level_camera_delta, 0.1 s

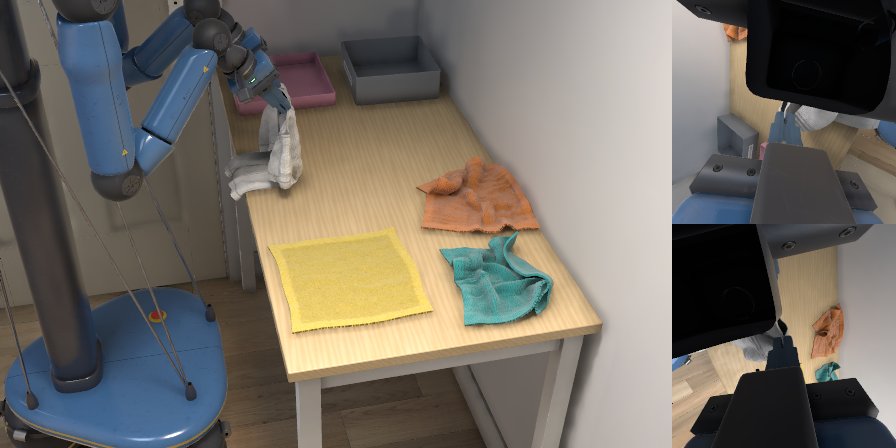R -115 892 1621, 57 78 25, 77 -61 17, 2. L -140 893 1714, 62 79 1, -77 61 -17, 3. Base. Camera 1093, 0 60 80, 100 0 0

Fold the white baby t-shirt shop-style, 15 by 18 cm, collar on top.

R526503506498500507502 L526503506499500507502 B500500500
